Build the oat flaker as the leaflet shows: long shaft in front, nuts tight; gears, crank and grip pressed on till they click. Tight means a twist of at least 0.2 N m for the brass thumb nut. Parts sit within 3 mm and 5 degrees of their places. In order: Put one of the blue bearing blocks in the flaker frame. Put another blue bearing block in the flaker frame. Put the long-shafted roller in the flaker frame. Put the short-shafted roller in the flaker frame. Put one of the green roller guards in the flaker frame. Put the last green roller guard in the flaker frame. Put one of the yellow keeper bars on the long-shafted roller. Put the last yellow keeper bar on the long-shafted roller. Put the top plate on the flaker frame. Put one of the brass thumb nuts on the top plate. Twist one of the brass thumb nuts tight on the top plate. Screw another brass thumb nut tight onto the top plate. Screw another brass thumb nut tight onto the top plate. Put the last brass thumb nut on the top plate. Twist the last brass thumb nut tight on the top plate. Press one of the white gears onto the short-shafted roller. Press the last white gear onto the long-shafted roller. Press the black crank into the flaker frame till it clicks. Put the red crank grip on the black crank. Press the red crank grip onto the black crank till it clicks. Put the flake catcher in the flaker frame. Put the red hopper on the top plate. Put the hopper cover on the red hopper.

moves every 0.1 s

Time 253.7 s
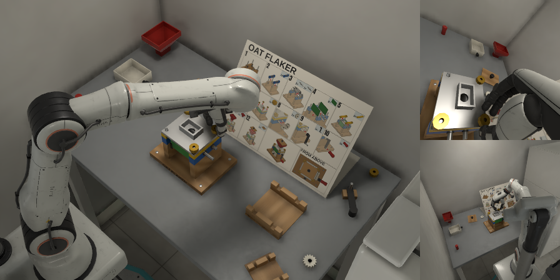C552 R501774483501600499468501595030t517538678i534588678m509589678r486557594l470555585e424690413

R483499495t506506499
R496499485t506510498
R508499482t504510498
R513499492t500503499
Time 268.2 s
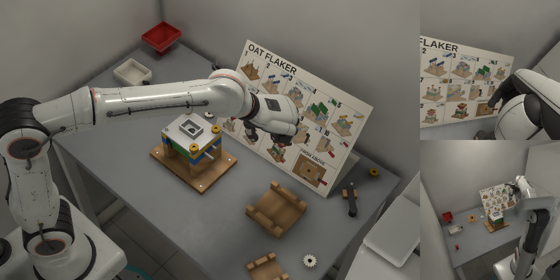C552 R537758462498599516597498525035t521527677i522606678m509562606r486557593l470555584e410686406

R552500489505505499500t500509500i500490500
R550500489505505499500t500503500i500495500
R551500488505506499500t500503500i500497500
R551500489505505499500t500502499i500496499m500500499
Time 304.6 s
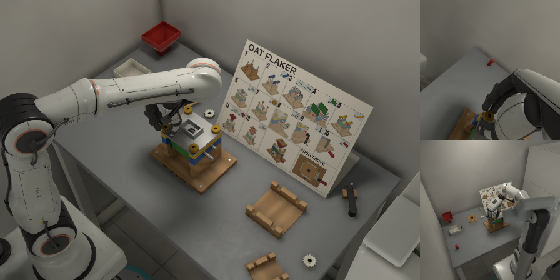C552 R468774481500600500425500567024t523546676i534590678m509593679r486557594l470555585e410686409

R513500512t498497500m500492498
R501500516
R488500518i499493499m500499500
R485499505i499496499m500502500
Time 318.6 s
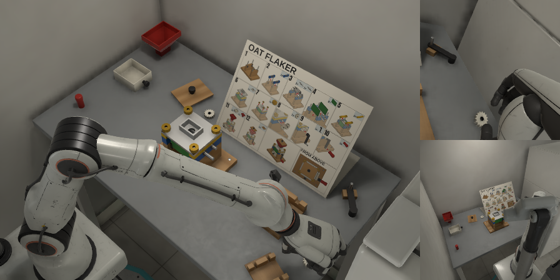C552 R563802397498600501599502483026t524533654i524599656m509562605r486557594l470556585e437694400

hold
R500499501
hold
R499501501
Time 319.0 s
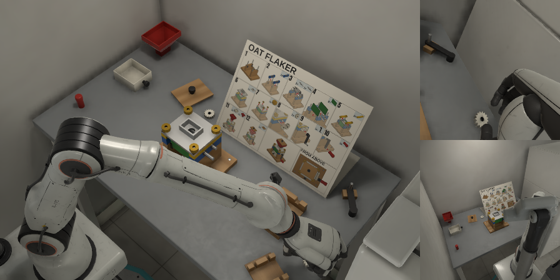C552 R564805396500600500598500482026t524533654i524599656m509562605r486557594l470556585e437694400

R499508501
R499516502
R499520502
R499517501
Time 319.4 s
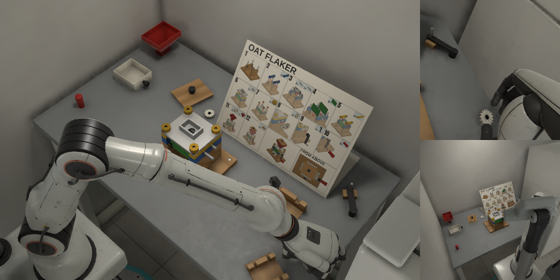C552 R564811397500600500598500483026t524533654i524599656m509562605r486557594l470556585e440695400

R499509500
hold
R499498500
R499499500
hold
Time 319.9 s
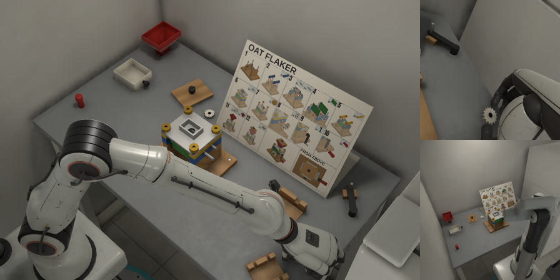C552 R564813397500600500598500483026t524533654i524599656m509562605r486557594l470556585e441696400

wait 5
R499501500
R499502500
R499503501
R499502501
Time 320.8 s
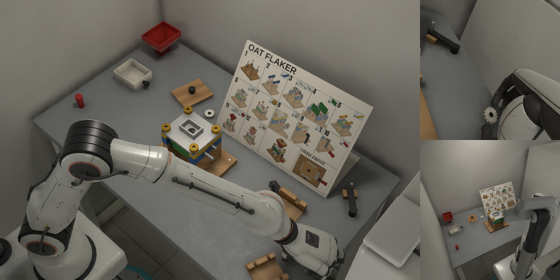C552 R564814397500600500598500483026t524533654i524599656m509562605r486557594l470556585e441696400

R499503500
R498503500
R499499500
hold
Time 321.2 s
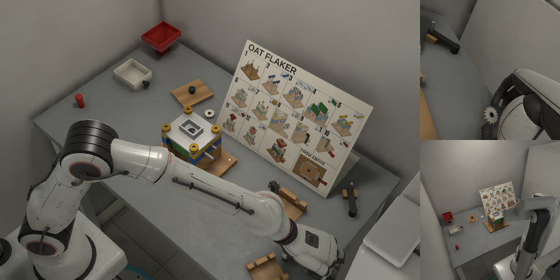C552 R564814397500600500598500483026t523534654i524599656m509562605r486557594l470556585e441696400

R499499500i499501501
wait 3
Rt501505501i500497501
R498500500t501506500i501495500
R498500500
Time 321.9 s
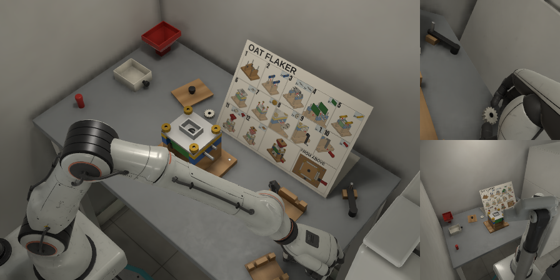C552 R564814397500600500598500483021t524537655i524597657m509562605r486557594l470556585e441696400

Rt500503500i500495500
Ri500495500
hold
Rt500502500i500495500
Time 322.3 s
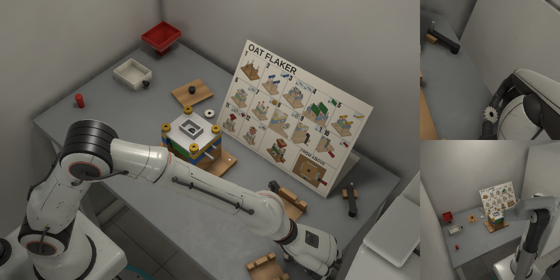C552 R563814397500600500598500483015t524540655i524592656m509562605r486557594l470556585e441696400

Rt500498500i500500501
Rt500500499i500499499m500500499r500500499l500500499
Rt501503498i501497498m500500496r500500496l501500496
Rt501505498i501495498m500499495
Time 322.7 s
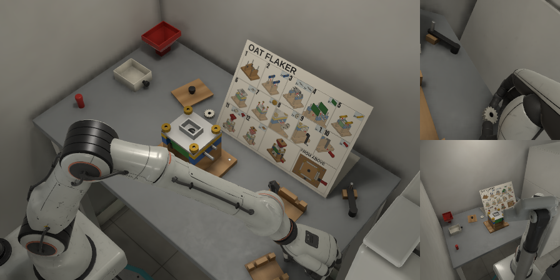C552 R563814397500600500598500483015t524540654i525590656m509562604r486557592l470556583e441696400

Rm500500495r500500496l501501496
Rt500505499i500495499m500500495r500500496l501501496
Rt500506499m500500496r500500496
Ri501495499m500500496r500501496l500501497
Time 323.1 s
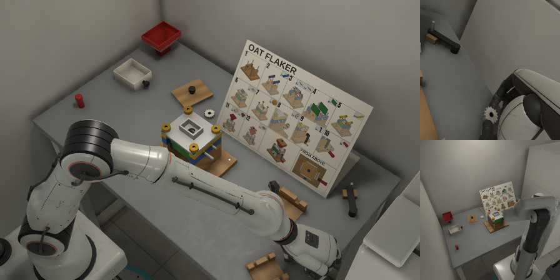C552 R563814397500600500598500483013t524541654i525589656m509562597r486557587l470557578e441696400

Rt501509497i501492497m500500496r500501496l500501497
Rt502515494i503486494m500501496l500501497
Rt503521491i504481490m500501497r499501497
Ri504481491m500501497l500501498
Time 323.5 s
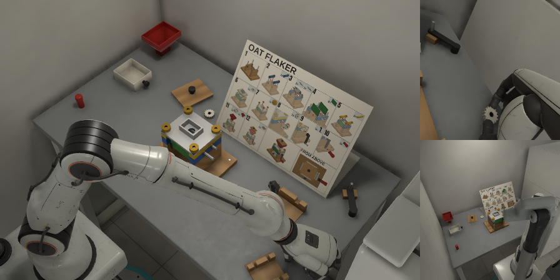C552 R563814397500600500598500483013t524542654i526588656m509563592r486558583l470558575e441696400

Rt503522491i503480490r499502498
Rm500501498r500502498l500501498
hold
R499497500
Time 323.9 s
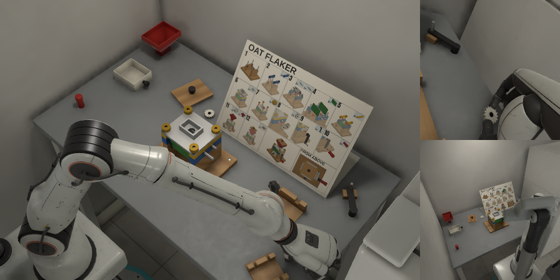C552 R563814397500600500598500483013t524542654i525588656m509564590r486560580l469559573e441696400

R499488501
R499478503501500501500
R497473512506500505500r499501499
R495474523511499509500
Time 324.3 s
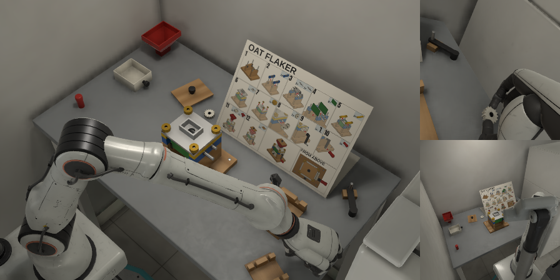C552 R563807399497600504598504482013t524542654i525588656m509564589r486560580l469559572e439695401

R494475529513497511500
R493474532514497512500
R493475532515497513500
R493475533516497513500
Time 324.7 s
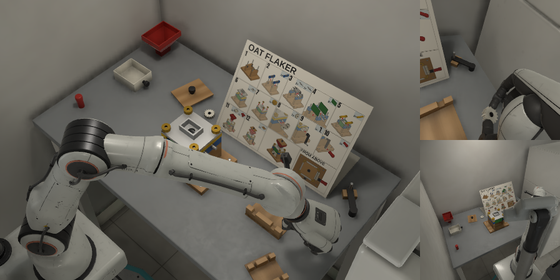C552 R559796413479595522596524488013t524542654i525588656m509564589r485561580l469559572e441696401

R492477532516498513500
R489481532515498513500
R485488531515498513500
R481493532516498513500
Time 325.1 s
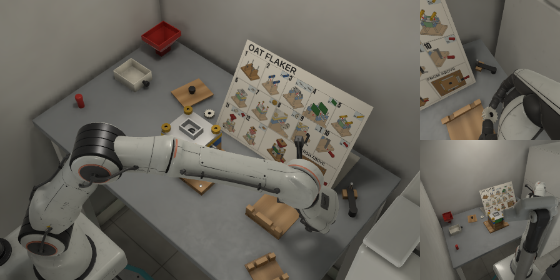C552 R554788428461583540590543498013t524542654i525588656m509564589r485561580l469559572e446699401

R478498531516498513500
R475502531515498513500
R474503531515498513500
R473503532515497513500
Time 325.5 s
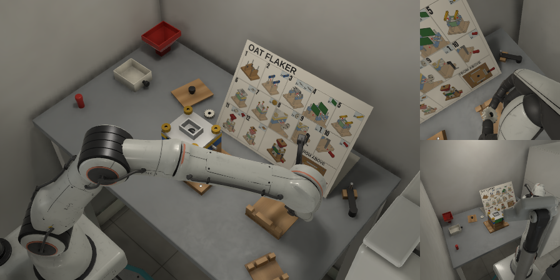C552 R543787443446564555581558512013t524542654i525588656m509564589r485561580l469559572e449701401

R472504529515497512500
R470504527515498513500
R467503526515498513500
R466504524515498513500
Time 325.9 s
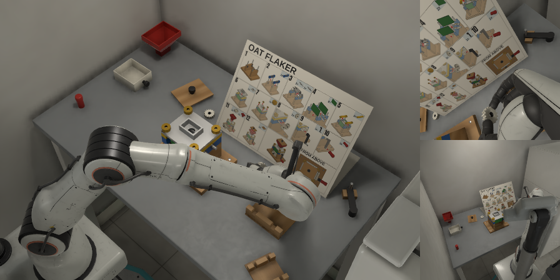C552 R529787455434540564568567528013t524542654i525588656m509564589r485561580l469559572e451702402

R465505522515498513500
R464505520514498513500
R463505519514498512500
R463504519513498511500
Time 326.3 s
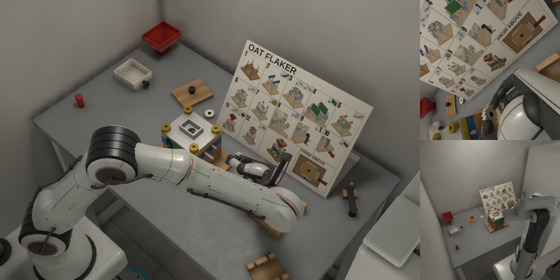C552 R516787463428517567556571542013t524542654i525588656m509564589r485561580l469559572e452703402

R468503517510498509500
R477502514506499506500
R487501508
hold
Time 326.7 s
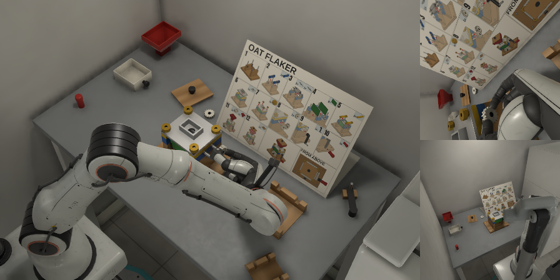C552 R504787470426500567548571552013t524542654i525588656m509564589r485561580l469559572e452703404

hold
hold
hold
hold
R498499500500499500500
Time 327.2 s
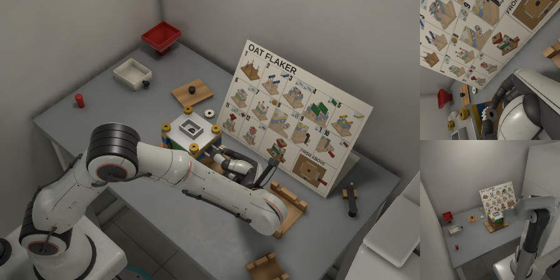C552 R503787470426500567547571552013t524542654i525588656m509564589r485561580l469559572e452703404

R496499502
R494499503
R493499503
R494499503
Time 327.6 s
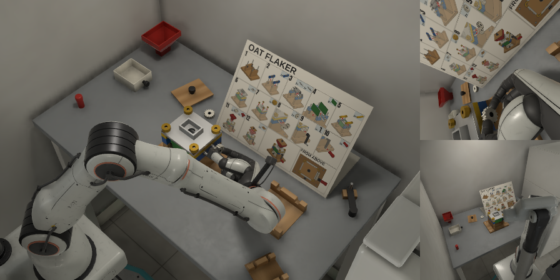C552 R502787471425500567547571552013t524542654i525588656m509564589r485561580l469559572e451702404

R495499503
R495499504
R495499504
R495499504
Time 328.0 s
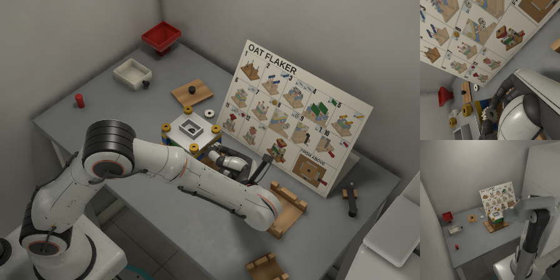C552 R500787473425500567547571552013t524542654i525588656m509564589r485561580l469559572e450701405

R495499504
R495500504
R495500503
R499499500
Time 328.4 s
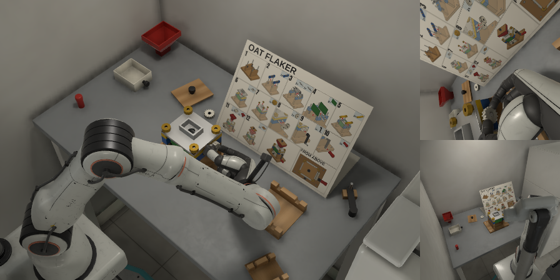C552 R499787474426500567547571552013t524542654i525589656m509564589r485561580l469559572e449701405

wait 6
R497500501
R496500502
R495500503
R494499504
R494499505
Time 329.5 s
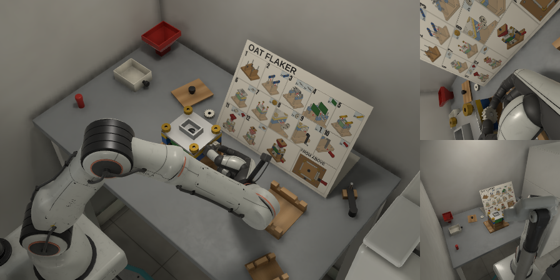C552 R499787474426500567547571552013t525542654i525589655m509564589r485561580l469559572e449701405

R493500506
R492500506
R491499507
R492499506500499500500
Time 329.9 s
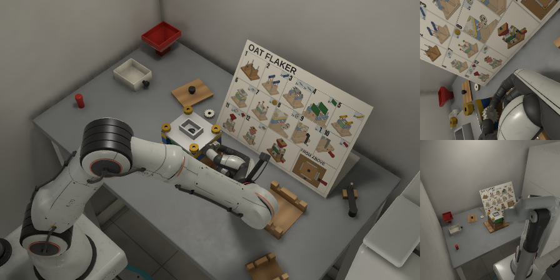C552 R498787474426500567547571552012t525543652i525588655m509564589r485561580l469559572e448700405

R492499507
R499499500500500500500
hold
hold
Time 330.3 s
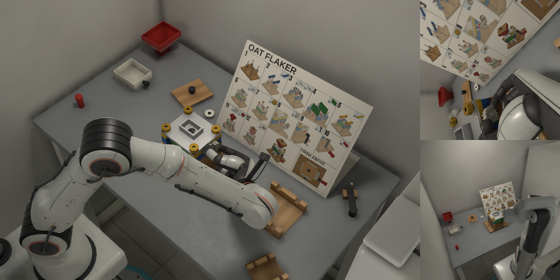C552 R498787474426501567548571552012t525543653i525589655m509564589r485561580l469559572e448700405

hold
hold
hold
R499499500500500500500
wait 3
Rt501513496i502487495
Rt500502499i500498499
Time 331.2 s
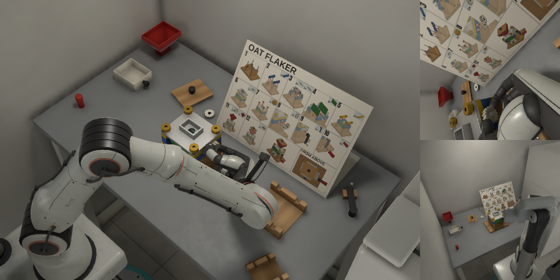C552 R498787474426501567548571552013t525542654i525589656m509564589r485561580l469559572e448700405

Rt500499500i500501500
Rt500499500i500501500
Rt500499500i500501500
Rt500498500i500502500r501500500l499500500
Rt499493501i499508500m500499505r501499502l500498503
Rt499492501i499508500m500499508r501499505l500499505
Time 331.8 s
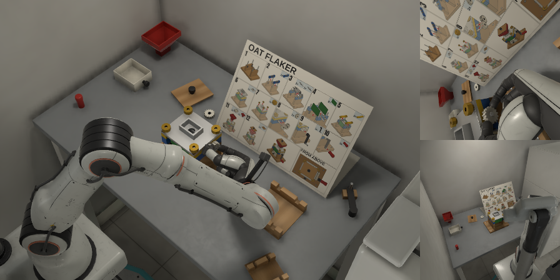C552 R498787474426500567547571552019t524538654i524593656m509564591r486560580l468559573e448700405

Rt499496500i499505500m500500508r500498505l501497508
Rt500500499m500500508r499498509l501499505
Rt500502500m500499507l500501504
Rm500499506r499501505l501500502
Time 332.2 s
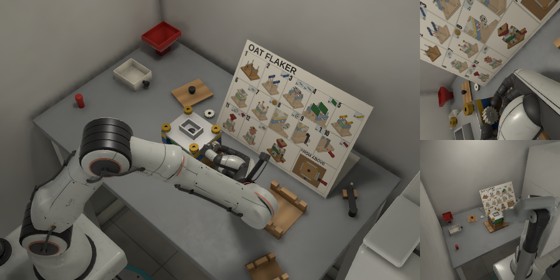C552 R498787474426500567547571552026t524534654i524599656m509563601r486558588l469557580e448700405

Rr500500503l501500502
hold
Rr500499502l501499502
R502500497
R509500491500499500500
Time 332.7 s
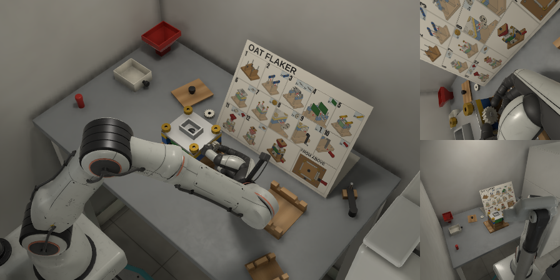C552 R499787474426500567548571552024t524535655i524599656m509562605r486557593l470556583e449700405

R514496488499500500500t500499500i500501501l500499501
R516488491495504500500
R515479498491508500500
R513472504488511500500
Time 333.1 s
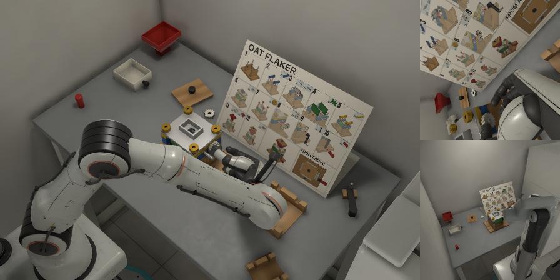C552 R506783471430505571550575544025t524534655i524599657m509562605r486557594l469555584e447699404

R510471508487512500500
R509470510486512500500
R509472511486512500500
R507475513486512500500
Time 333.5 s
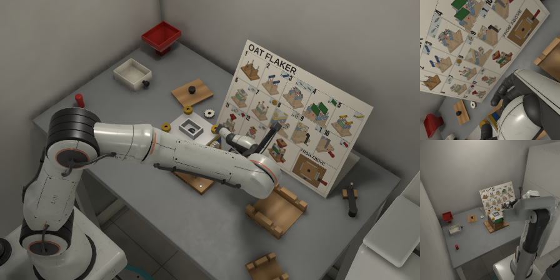C552 R512772475443521580555581518026t524534655i524599657m509562605r486557594l469555584e432692405

R504478517486512500500
R501483520486512500500
R499486523486513500500
R497490526487513499500
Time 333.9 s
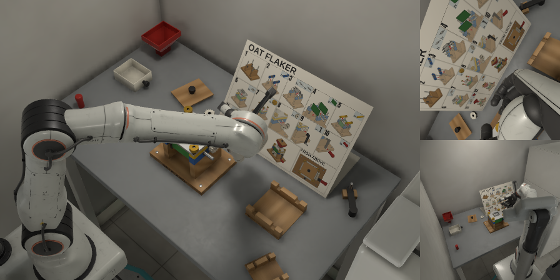C552 R514765484459538583556582490026t524534655i524599657m509562605r486557594l469555584e421688407

R495493529487512499500
R493496532486512500500
R493497532486512501500
R494497532487512500500
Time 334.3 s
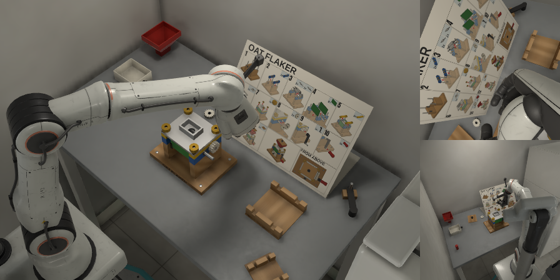C552 R512764497474556579553577463026t524534655i524599657m509562605r486557594l469555584e416687410

R494496532487513500500
R493497532487513500500
R493499533486512500500
R493502531486512501500
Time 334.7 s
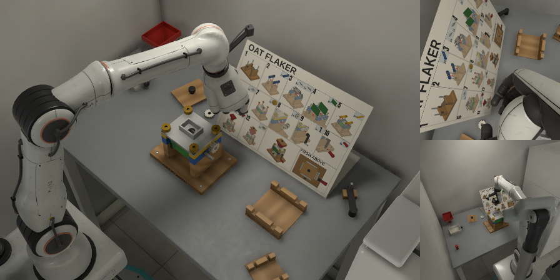C552 R510764510488571569544566439026t524534655i524599657m509562605r486557594l469555584e419689418

R492505528487512501500
R491509523487512501500
R490514519487512500500
R490519515487512500500
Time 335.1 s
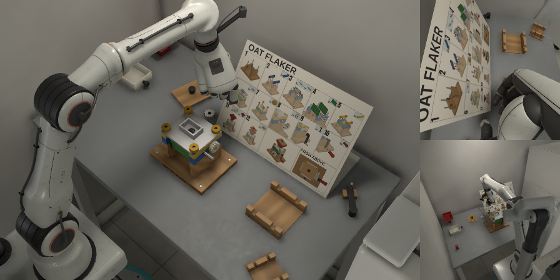C552 R508767519499583556533553422026t524534655i524599657m509562605r486557594l469555584e425694432

R489523511487512501500
R489526508487512501500
R488529507486512501500
R488529506486512501500
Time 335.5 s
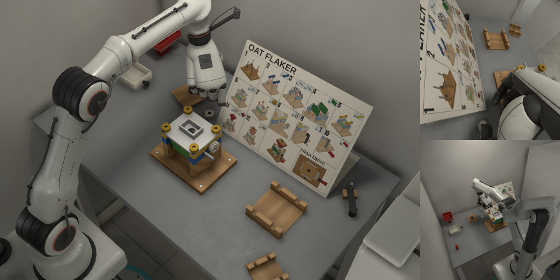C552 R503780524509594534515533407026t524534655i524599657m509562605r486557594l469555584e429703446

R488529506487512500500
R489530506487512500500
R489530507487512501500
R490530507486512501500
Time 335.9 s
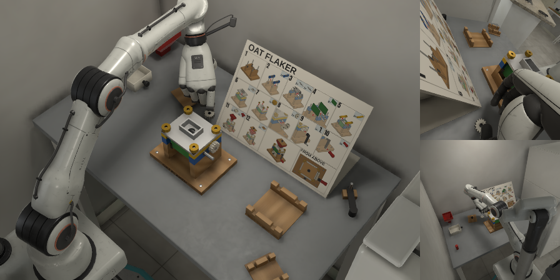C552 R499791525513598515499516401026t524534655i524599657m509562605r486557594l469555584e434717461

R491529505488511501500
R493528504492507501500
R496521501496504501500
R499510499
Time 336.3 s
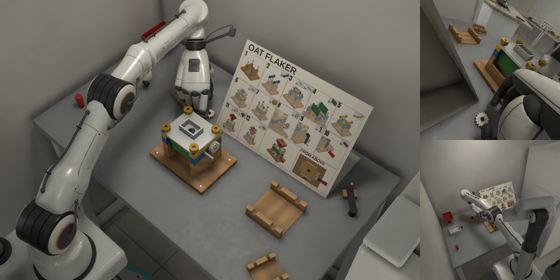C552 R495804527514599498485500401026t524534655i524599657m509562605r486557594l469555584e437732471

hold
R500498498500500500500
hold
hold
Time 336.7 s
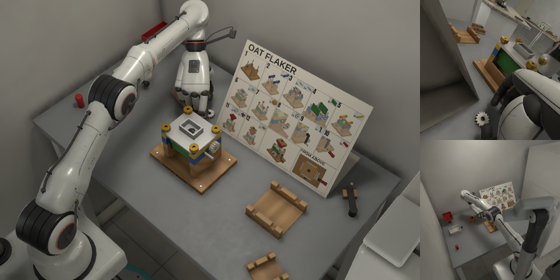C552 R495804527514599497485499401026t524534655i524599657m509562605r486557594l469555584e437733471

R502509498
R504518498500501500500
R503521498
R501516498
